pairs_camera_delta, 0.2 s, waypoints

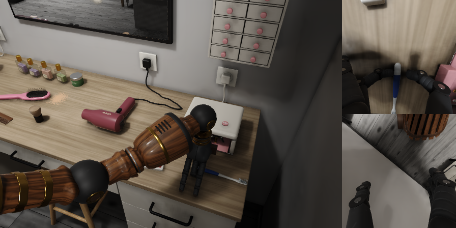R 44 688 377, 0 75 66, -41 -60 69, 126, tips 0 -75 145, 23 74 147, 0 74 147, -23 74 147. L 91 185 868, 1 75 66, 36 -62 70, 23, tips 0 23 129, 23 -103 129, 0 -18 130, -23 -103 129. Camera 1492, 0 -75 -66

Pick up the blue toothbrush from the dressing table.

R: position x=+0 y=+0 z=+0 | L: position x=+0 y=+2 z=+0 rotation rx=-0.1 ry=+0.0 rz=+0.1 grip=-7 thumb thumb_x=+0 thumb_y=-4 thumb_z=+0 index index_x=+0 index_y=+0 index_z=+0 middle middle_x=+0 middle_y=+4 middle_z=+0 ring ring_x=+0 ring_y=+0 ring_z=+0
